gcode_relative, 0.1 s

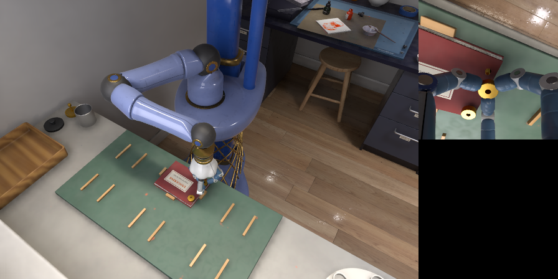R 405 118 42, 0 1 -100, 40 92 1, 18, tips 0 -17 131, 15 9 130, -15 8 131. Base. Camera 965 325 949, -63 -21 -75, -33 95 0

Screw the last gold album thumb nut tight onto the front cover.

G91 G1 X0.0 Y0.0 Z0.0 A0.0 B0.0 C0.0 S3.6
M100 (index) 1.2 -0.8 1.3
